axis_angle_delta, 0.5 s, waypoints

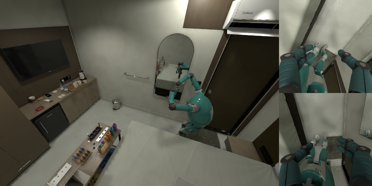R 408 -54 266, 0 0 -100, 21 -98 0, 65, tips 0 -42 146, 12 41 147, -12 41 147. L 398 211 271, 0 0 -100, 70 -71 0, 66, tips 0 42 146, 12 -40 147, -12 -40 147. Base. Camera -7 1639 1414, 48 -67 -57, -80 -59 2

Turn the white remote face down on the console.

right position: 0.1 0.1 -0.1; rotation: -0.25 0.97 0.00 0.1; gripper: 6.5; thumb: 0.0 0.0 0.0; index: 0.0 0.0 0.0; middle: 0.0 0.0 0.0
left position: 0.1 0.1 -0.1; rotation: -0.19 0.98 0.09 0.1; thumb: 0.0 0.0 0.0; index: 0.0 -0.1 0.0; middle: 0.0 -0.1 0.0
base: 8.9 0.6 1.8
